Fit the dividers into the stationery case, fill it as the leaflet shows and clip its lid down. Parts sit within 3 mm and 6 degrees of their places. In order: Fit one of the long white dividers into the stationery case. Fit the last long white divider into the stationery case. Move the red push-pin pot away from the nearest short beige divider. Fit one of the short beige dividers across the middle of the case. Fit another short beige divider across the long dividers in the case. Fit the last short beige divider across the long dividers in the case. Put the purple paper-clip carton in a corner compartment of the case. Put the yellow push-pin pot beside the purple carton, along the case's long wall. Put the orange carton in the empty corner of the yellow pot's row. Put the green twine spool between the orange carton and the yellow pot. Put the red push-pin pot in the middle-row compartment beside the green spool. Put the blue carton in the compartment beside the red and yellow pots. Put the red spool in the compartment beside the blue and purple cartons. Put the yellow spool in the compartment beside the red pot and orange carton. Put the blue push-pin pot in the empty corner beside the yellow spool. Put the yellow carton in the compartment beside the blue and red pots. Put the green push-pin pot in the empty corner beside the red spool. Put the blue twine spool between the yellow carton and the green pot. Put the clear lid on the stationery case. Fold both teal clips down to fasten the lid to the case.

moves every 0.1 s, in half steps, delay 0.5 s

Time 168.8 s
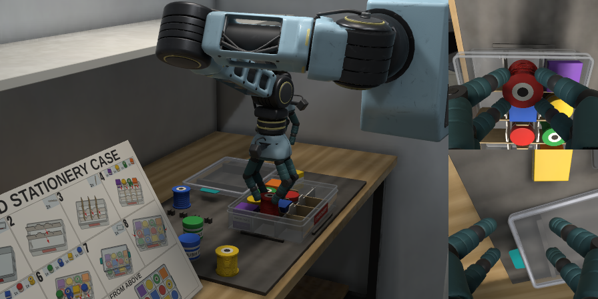C517 R535617644500600500430500429052t519466631i519534631m481534631r481466631e609544652 L523622558498600496412500547023t519519631i519479631m481479631r481520631e486531505

L500504498t500503500i500497500m500497500r500503500
L500498498t500504500i500497500m500496500r500504500
L500478498m500497500r500503500
L498456492500498500500t500503500
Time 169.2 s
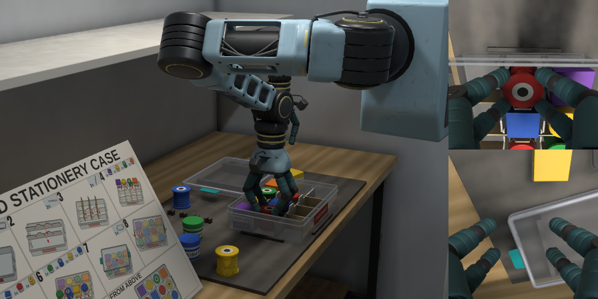C517 R535616644500600500430500429052t519466631i519534631m481534631r481466631e609544652 L523628558498600496412500547024t519519631i519479631m481478631r481521631e486535506

L484446463500490500500i500499500
L466448430502480500500t500502500i500498500r500501500e485458411
L448462397502472500500
L439474378502466500500t499502500i500498500m500499500r500502500
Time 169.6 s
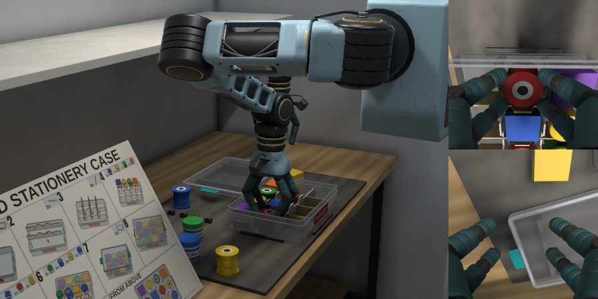C517 R535616644500600500430500429052t519466631i519534631m481534631r481466631e609544652 L523628558498600496412500547031t519523631i519476631m481475631r481524631e486535506

L436488368502464498500e509510314
L434496366504462498500t500502500m500498500r500502500e532536296
Re498500500 L438504368502462498500t500501500i500499500e554554299
L439510374502464500500e573548320
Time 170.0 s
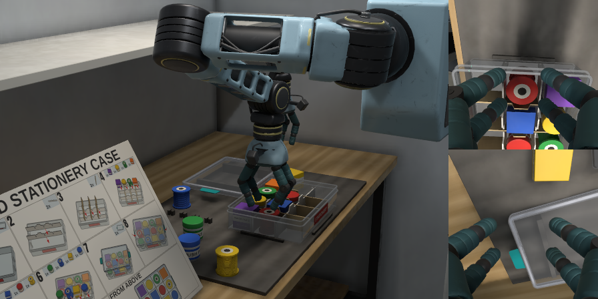C517 R535617644500600500430500429052t519466631i519534631m481534631r481466631e609544652 L519620550498600497408500539035t519526631i519474631m481474631r481525631e484529494

L448510391500470502500e574536358
L459510413500476502500e566524398
L475506444
L488504471
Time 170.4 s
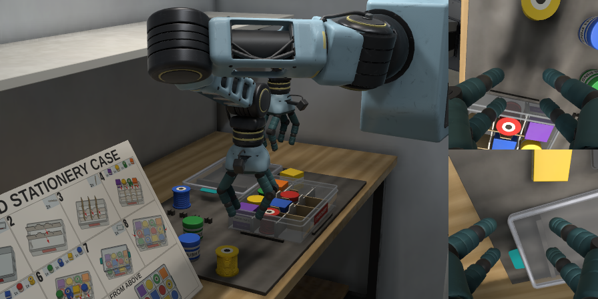C517 R534616644500600500430500429052t519466631i519534631m481534631r481466631e609544652 L508618530500600500402500520038t519528631i519473631m481473631r481527631e487532464

hold
hold
hold
hold
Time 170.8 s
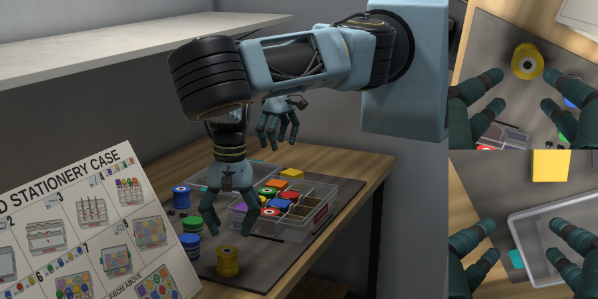C517 R534616644500600500430500429052t519466631i519534631m481534631r481466631e609544652 L501620515500600501400500506039t519528631i519472631m481472631r481527631e498537444

L502516498500498500500
L502530498
L502542498
L502544498
L502538498
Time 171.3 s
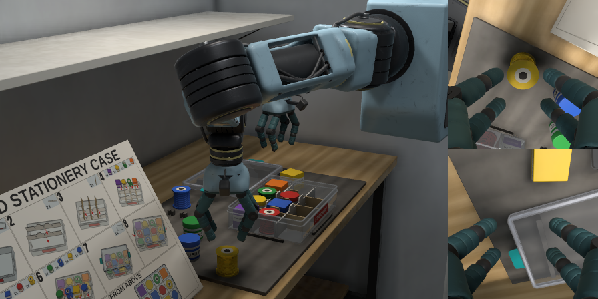C517 R534616644500600500430500429052t519466631i519534631m481534631r481466631e609544652 L500620514500600500400500505039t519528631i519472631m481472631r481527631e499537443

L502530498t500495500i500505500m500505500r500496500e496514506
L502518498
L502510498t500495500i500505500m500505500r500496500
Lt500495500i500505500m500505500r500496500
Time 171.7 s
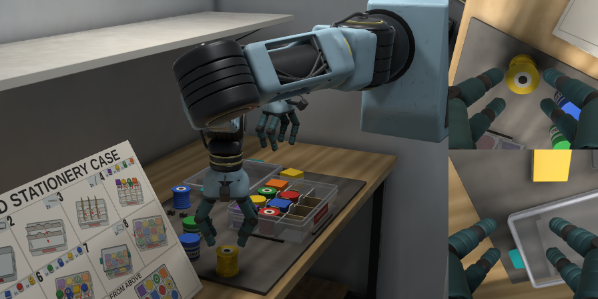C517 R534616644500600500430500429052t519466631i519534631m481534631r481466631e609544652 L500625514500600500400500504039t519528631i519472631m481472631r481527631e498538445

Lt500495500i500505500m500505500r500496500
Lt500501500i500505500m500501500r500496500
L500498500t500498499i500504499m500504499r500497499
L502486500t500494498i500508497m500509497r500492498
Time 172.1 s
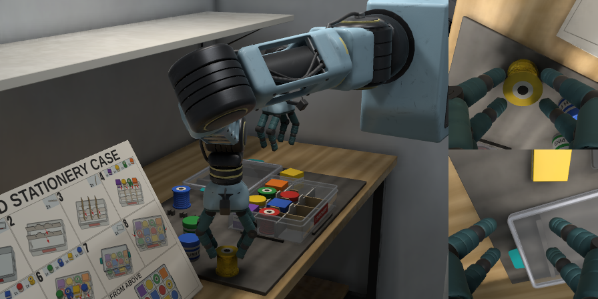C517 R534616644500600500430500429052t519466631i519534631m481534631r481466631e609544652 L500629514500600500400500504031t519523631i519476631m481476631r481525631e497540445

L500472500t500493498i500509497m500511497r500491497
L502448500m500510497r500491497
L502428500
L506410504
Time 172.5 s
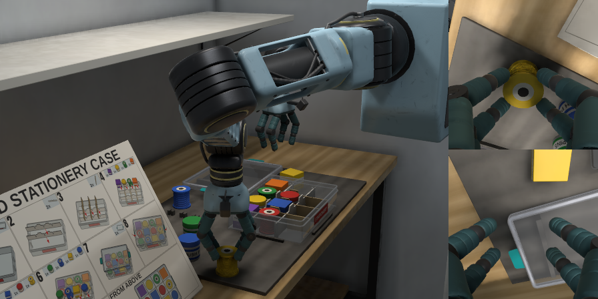C517 R534616644500600500430500429052t519466631i519534631m481534631r481466631e609544652 L501630514500600500400500504026t519522631i519479631m481478631r481522631e497540445

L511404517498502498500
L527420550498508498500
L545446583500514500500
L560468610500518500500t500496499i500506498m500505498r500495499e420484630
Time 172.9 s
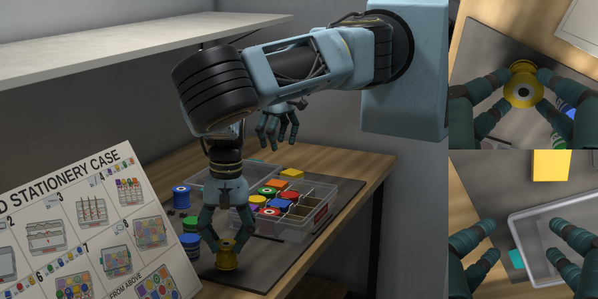C517 R534616644500600500430500429052t519466631i519534631m481534631r481466631e609544652 L500623514500600500400500504023t519520631i519480631m481480631r481521631e499539443

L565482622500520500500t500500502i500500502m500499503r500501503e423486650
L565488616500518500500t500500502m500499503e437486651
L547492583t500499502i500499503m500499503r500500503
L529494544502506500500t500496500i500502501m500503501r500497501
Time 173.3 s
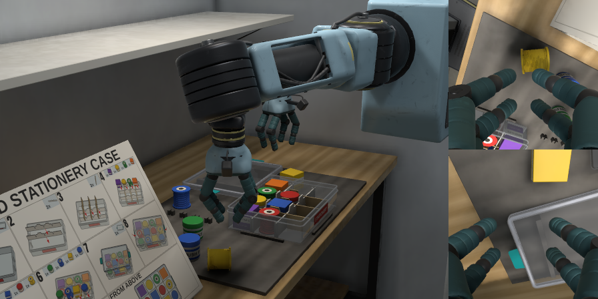C517 R535616644500600500430500429052t519466631i519534631m481534631r481466631e609544652 L503610520500600500400500507012t519515629i519487629m481487629r481515628e496536446

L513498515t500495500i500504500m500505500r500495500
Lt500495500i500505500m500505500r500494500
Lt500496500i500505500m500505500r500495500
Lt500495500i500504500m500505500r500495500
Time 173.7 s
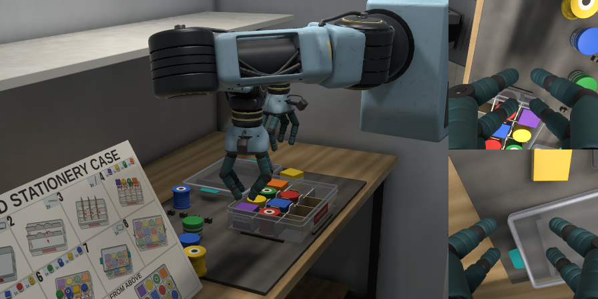C517 R534617644500600500430500429052t519466631i519534631m481534631r481466631e609544652 L512608537500600499401500517011t519514631i519487631m481487631r481515631e485534469

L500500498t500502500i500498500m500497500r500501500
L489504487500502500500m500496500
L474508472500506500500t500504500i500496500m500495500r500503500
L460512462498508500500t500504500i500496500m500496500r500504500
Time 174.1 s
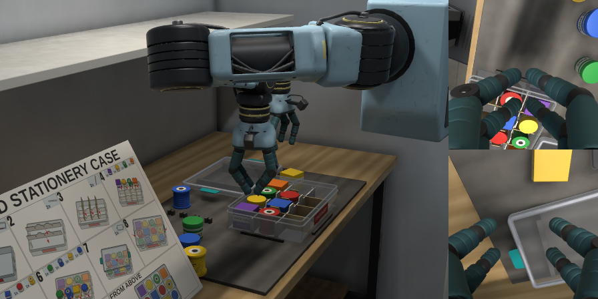C517 R534616644500600500430500429052t519466631i519534631m481534631r481466631e609544652 L514608539500600500402500518001t519509631i519492631m481492631r481509631e485534472

L455516455498508502500t500504500i500495500m500496500r500505500
L453518455498508502500t500504500i500495500m500496500r500505500
L453520455498508502500t500504500i500496500m500496500r500504500
L453520455498510502500t500504500i500496500m500495500r500504500
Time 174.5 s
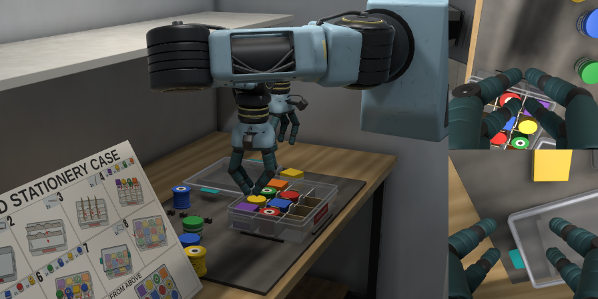C517 R535617644500600500430500429052t519466631i519534631m481534631r481466631e609544652 L512608538500600500402500519004t519510631i519490631m481490631r481510631e485534469

L453520453498510502500t500504500i500496500r500504500
L451522453498510502500t500504500i500495500m500495500r500505500
L451524453498508502500t500504500i500496500m500496500
L451526453498508502500t500505500i500495500m500495500r500505500
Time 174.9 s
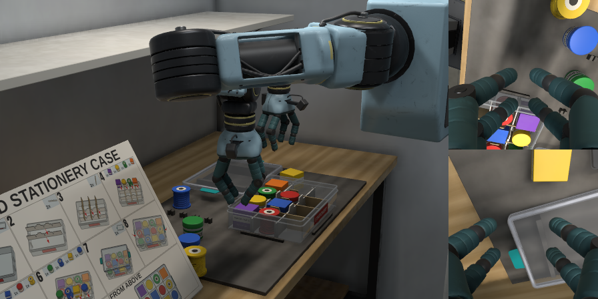C517 R534616644500600500430500429052t519466631i519534631m481534631r481466631e609544652 L505611531500600499403500523014t519515631i519485631m481485631r481515631e488535460

L453526453498508502500i500496500
L454526457498510500500t500504500i500496500m500496500r500505500
L458524461i500497500
L470516472498506502500
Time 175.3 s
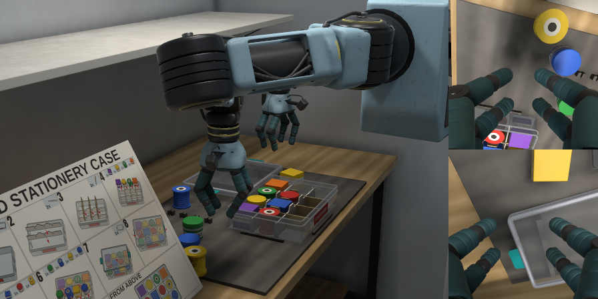C517 R534616644500600500430500429052t519466631i519534631m481534631r481466631e609544652 L497615524499600498404500528023t519520631i519480631m481480631r481520631e492536453

hold
L496502492500502502500
hold
L502500498
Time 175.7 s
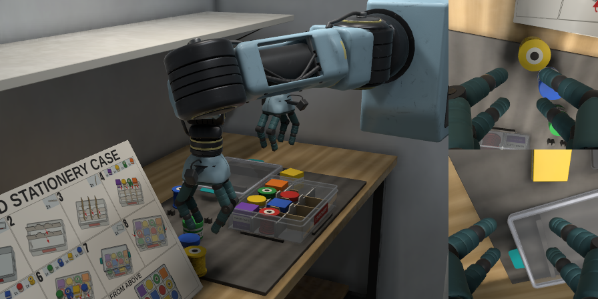C517 R534616644500600500430500429052t519466631i519534631m481534631r481466631e609544652 L489619518499600497406500533032t519525631i519476631m481476632r481524632e495537447

hold
hold
L498512498
L496524496
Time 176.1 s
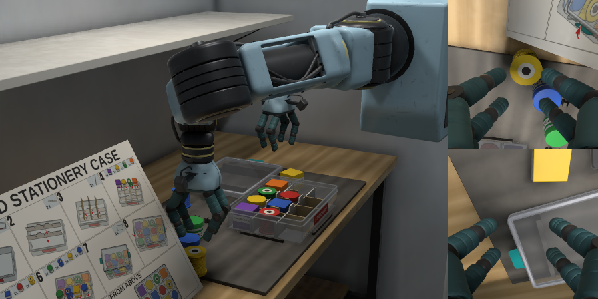C517 R534616644500600500430500429052t519466631i519534631m481534631r481466631e609544652 L487620515498600497406500534034t519525631i519475631m481475632r481526632e496537446

L494532494
L494534492
L496530492
L496528494e493502510
L498522496e493500510
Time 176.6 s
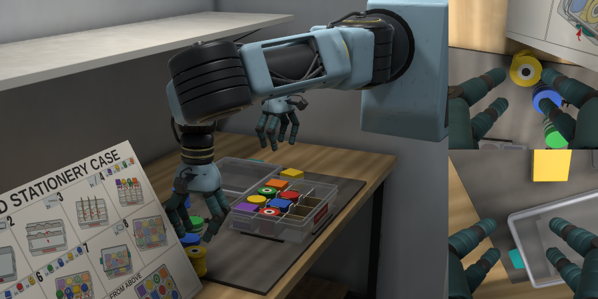C517 R534616644500600500430500429052t519466631i519534631m481534631r481466631e609544652 L487622515498600497406500534034t519525631i519475631m481475632r481526632e496538446

L500520498t500495500i500505500m500506500r500494500
L500514498
L502510498t500495500i500506500m500506500r500494500
Lt500500499i500501500m500501500
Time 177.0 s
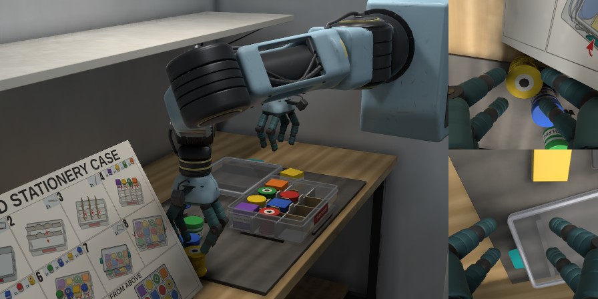C517 R534616644500600500430500429052t519466631i519534631m481534631r481466631e609544652 L486627514498600497406500534034t519525631i519475631m481475632r481526632e496539447

Lt500496499i500506498m500506498r500494498
Lt500493498i500510497m500511496r500489496
Li500511496m500511496
L502492500i500510497
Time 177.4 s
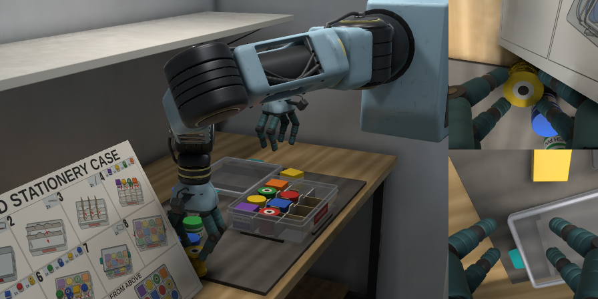C517 R534616644500600500430500429052t519466631i519534631m481534631r481466631e609544652 L486629514498600497406500534028t519522631i519478632m481479632r481521632e495539448

L504478500
L510458505i500508498m500508498r500492498
L518438507t499496499i500506498m500506498r500493498
L519418509
L517404513t499495499i500508498m500508498r500492498
L532414538i500509497m500510497r500491497
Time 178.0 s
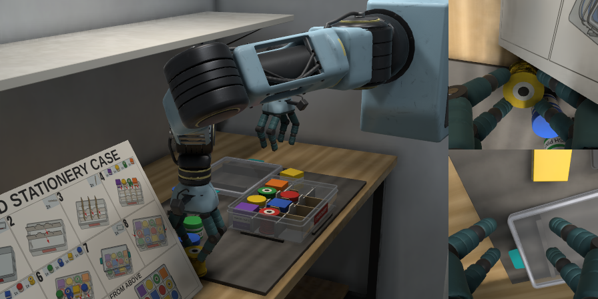C517 R534616644500600500430500429052t519466631i519534631m481534631r481466631e609544652 L486629514498600497406500534025t519521631i519479631m481481631r481520631e495539448

L550434569500504498500t500494498i500510497m500511497r500490497e461480556
L570458600e442480597
L581474617500506498500m500510497e435482622
L587484623502506498500e442490639
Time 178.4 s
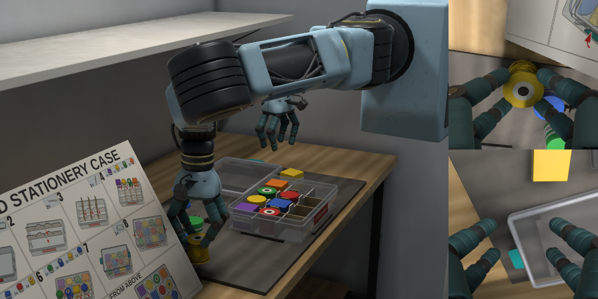C517 R534616644500600500430500429052t519466631i519534631m481534631r481466631e609544652 L488620515498600497406499534026t519521631i519479631m481480631r481520631e497537445

L591488626502506498500e453492651
L593492626504506498500e467500656
L593494626504506498500e481500659
L593496626504508498500
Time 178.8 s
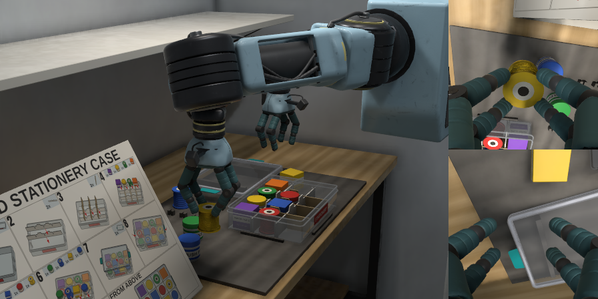C517 R534616644500600500430500429052t519466631i519534631m481534631r481466631e609543651 L495609526498600497407500535025t519521631i519479631m481481631r481520631e490534457

L591498628
L591502626502506498500
L591506628504506498500
L591508626504508498500
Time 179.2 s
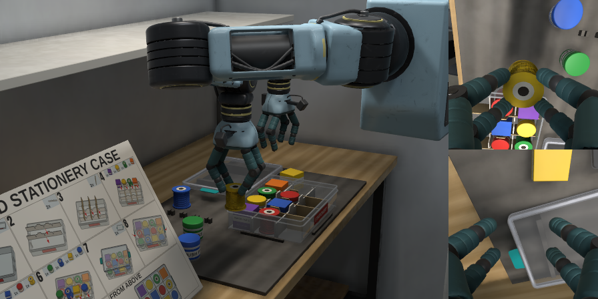C517 R534617644500600500430500429052t519466631i519534631m481534631r481466631e609544652 L508608546499600497408500539025t519521631i519479631m481481631r481520631e483533481

L591510626e560520634
L589510621504506498500e569516624
L583512615504506498500
L565520588
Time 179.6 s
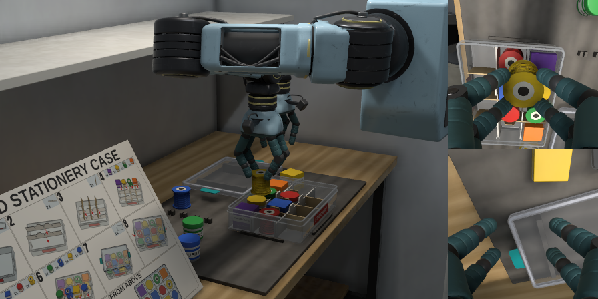C517 R534616644500600500430500429052t519466631i519534631m481534631r481466631e609544652 L522608566499600498409500542025t519521631i519479631m481481631r481520631e486535506

L545528559
L522526531
hold
hold
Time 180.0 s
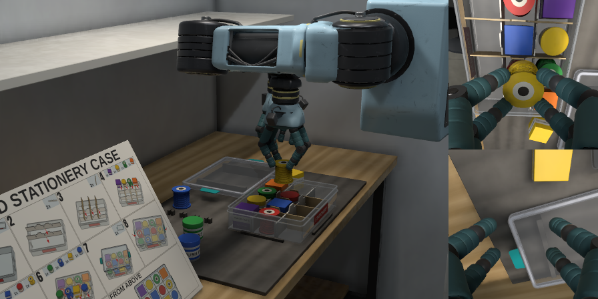C517 R535617644500600500430500429052t519466631i519534631m481534631r481466631e609544652 L536609586499600498411500545025t519521631i519479631m481481631r481520631e496538527

hold
hold
L500516496506502498500
L500532496508502496500
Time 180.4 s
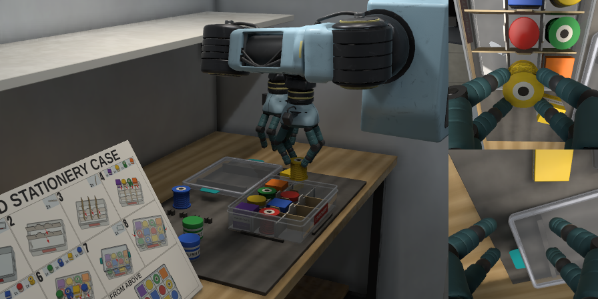C517 R535616644500600500430500429052t519466631i519534631m481534631r481466631e609544652 L543613595500600499411500546025t519521631i519479631m481481631r481520631e502541534

L498548494508500496500
L498556496506500496500
L500556496
L500552498
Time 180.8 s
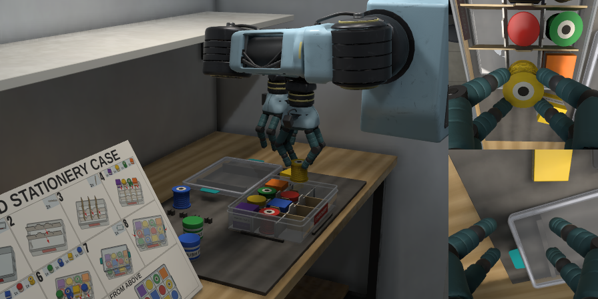C517 R535616644500600500430500429052t519466631i519534631m481534631r481466631e609544652 L543614596500600500411500547025t519521631i519479631m481481631r481520631e502541533

L502540498
L500530496t500496499i500507498m500508498r500493498
L500518496t500499499i500502499m500503499r500498499
Lt500501500i500499500m500499500r500501500
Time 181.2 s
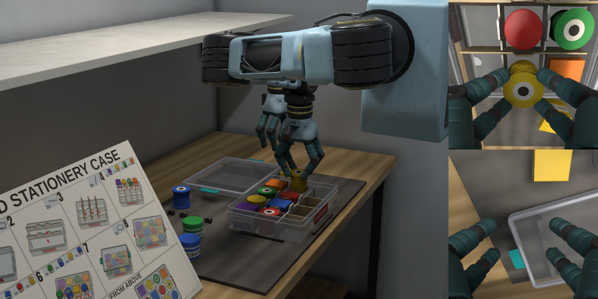C517 R535616644500600500430500429052t519466631i519534631m481534631r481466631e609544652 L543622596502600504412500547025t519521631i519479631m481481631r481520631e502546532

L500504498t500503500i500497500m500497500r500503500
L500498498t500503500i500497500m500497500r500503500
L500478498
L498456494500498500500m500498500e492470500
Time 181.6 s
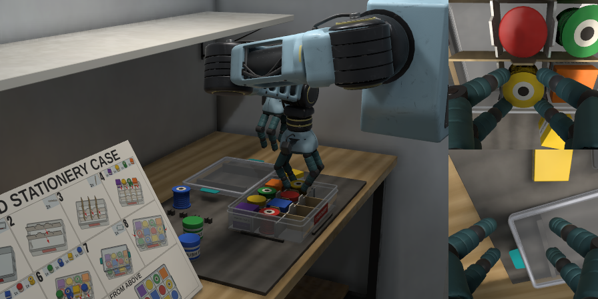C517 R535616644500600500430500429052t519466631i519534631m481534631r481466631e609544652 L543628596502600504412500547026t519521631i519479631m481480631r481520631e503549532

L485446479500488500500m500497500r500503500e477466483
L468448462500476500500i500499500e466466468
L449464441498464500500t499501501
L436476426498456500500
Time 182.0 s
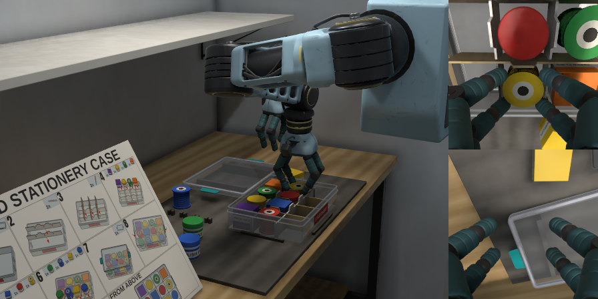C517 R535616644500600500430500429052t519466631i519534631m481534631r481466631e609544652 L543628596502600504412500547032t519524630i519476631m481477631r481523631e503549532

L429486420498450500500
L427488418498448500500t500501500i500499500
L427490416496448500500
L427492414496448500500
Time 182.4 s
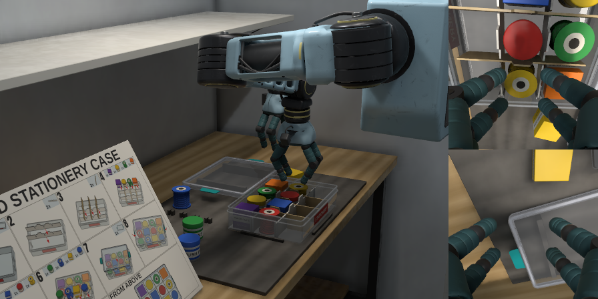C517 R535616644500600500430500429052t519466631i519534631m481534631r481466631e609544652 L539620591502600504407500538034t519525631i519475631m481475631r481525631e498544528

L427494414496448500500e467482408
L425496413498448500500i500499500m500499500r500501500
L425498415498448500500
L427498416498448500500
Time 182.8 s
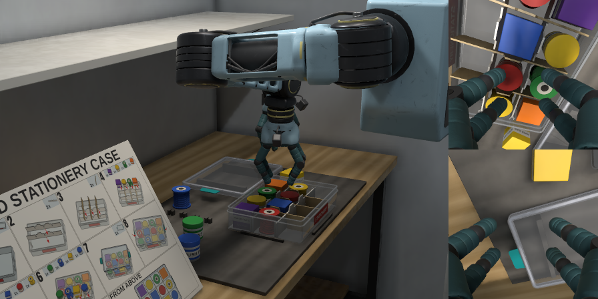C517 R535616644500600500430500429052t519466631i519534631m481534631r481466631e609544652 L528618579501600504401500512035t518526631i519474631m481474631r481526631e489542514

L427500416496448500500
L427502416496448500500t500501500m500499500r500501500
L427504416496448500500
L427506416498448500500i500499500
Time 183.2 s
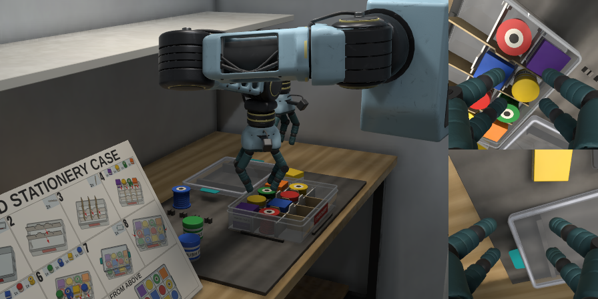C517 R535616644500600500430500429052t519466631i519534631m481534631r481466631e609544652 L516617566500600503401501483036t519526631i519474631m481474631r481526631e484539498

L427506416498448500500
L427508416498448500500e517492411
L427508416498448500500
L429508418498448500500m500499500r500501500
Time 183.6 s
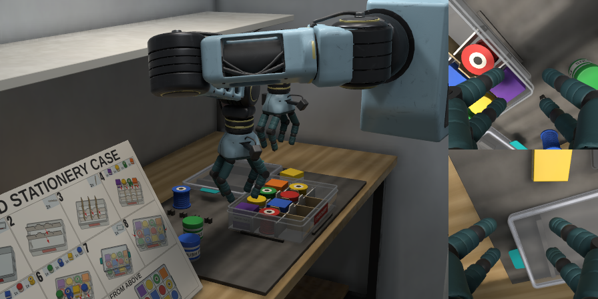C517 R534616644500600500430500429052t519466631i519534631m481534631r481466631e609544652 L504617553500600502410501456037t518527631i519473631m481473631r481527631e483539482

L434508424498452500500
L444506435498460500500
L463504456498472500500
hold
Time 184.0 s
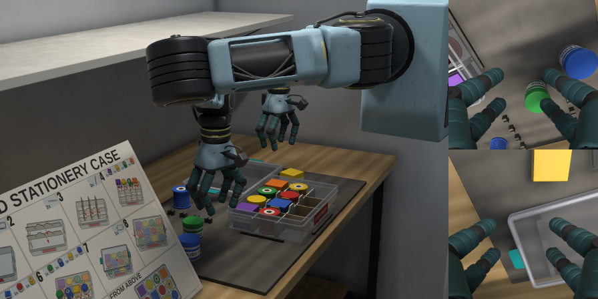C517 R534616644500600500430500429052t519466631i519534631m481534631r481466631e609544652 L492619540500600501426501433038t518527631i519473631m481473631r481527631e486538467

hold
hold
hold
hold
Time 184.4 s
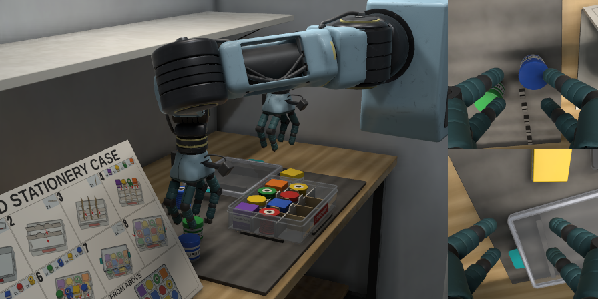C517 R534616644500600500430500429052t519466631i519534631m481534631r481466631e609544652 L483620529501600501444501417038t518527631i519473631m481472631r481528631e490538457

L502516500
L502530500500500502500
L502542500
L502542500
L502538498
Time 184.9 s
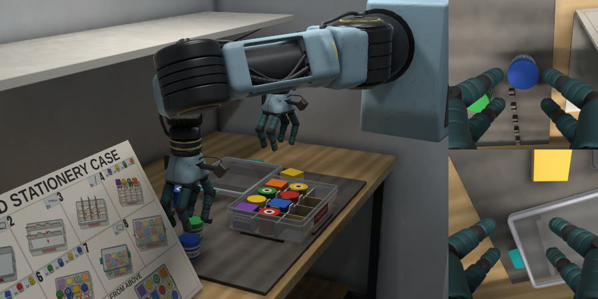C517 R534616644500600500430500429052t519466631i519534631m481534631r481466631e609544652 L482620528500600500446500416038t518527631i519473631m481472631r481528631e490538457

L502528498t500495500i500505500m500505500r500495500
L502520498
Lt500495500m500505500r500495500
Lt500495500i500505500m500506500r500495500
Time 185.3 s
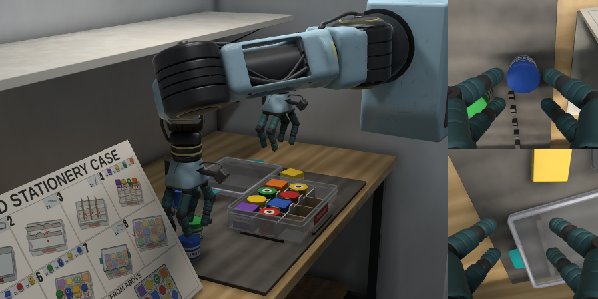C517 R534616644500600500430500429052t519466631i519534631m481534631r481466631e609544652 L482625528500600500446500416038t518527631i519473631m481472631r481528631e489540458

Lt500495500i500504500m500505500r500495500
Lt500497500i500505500m500506500r500495500
L502498500t500498499i500502499m500503499r500498499
L502486500t500495498i500507498m500508497r500493498
